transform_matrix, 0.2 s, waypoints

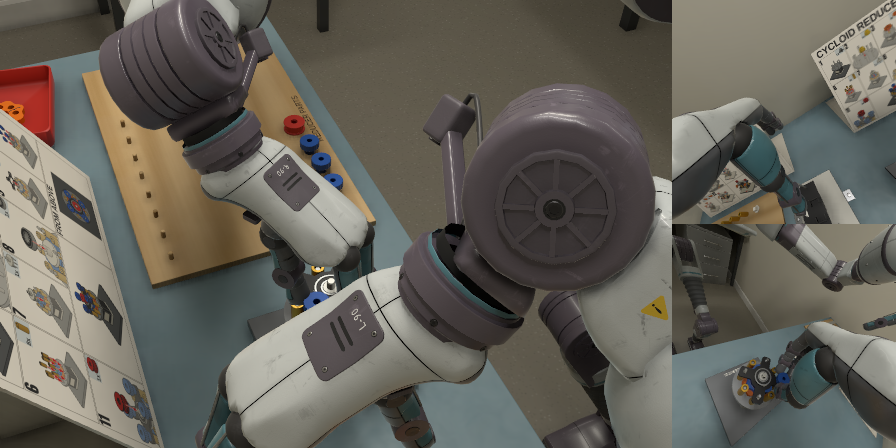R 650 60 931, 0 0 -100, -56 83 0, 14, tips 22 40 153, 34 75 154, 9 73 155. L 734 276 1047, 0 0 -100, -100 0 0, 119, tips 22 14 152, 30 -130 154, 6 -130 154. Camera 824 529 1538, -27 -65 -72, -93 37 1
right matrix: -0.831 -0.557 0.002 0.650 -0.557 0.831 0.001 0.060 -0.002 0.000 -1.000 0.931; gripper: 0.014; thumb: 0.022 0.040 0.153; index: 0.034 0.075 0.154; middle: 0.009 0.073 0.155
left matrix: 0.000 -1.000 0.000 0.734 -1.000 0.000 0.000 0.276 0.000 0.000 -1.000 1.047; gripper: 0.119; thumb: 0.022 0.014 0.152; index: 0.030 -0.130 0.154; middle: 0.006 -0.130 0.154

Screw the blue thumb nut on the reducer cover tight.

right gripper: 0.000; thumb: 0.023 0.053 0.149; index: 0.033 0.068 0.152; middle: 0.008 0.066 0.152
left matrix: 0.000 -1.000 0.000 0.734 -1.000 0.000 0.001 0.276 -0.001 0.000 -1.000 1.047
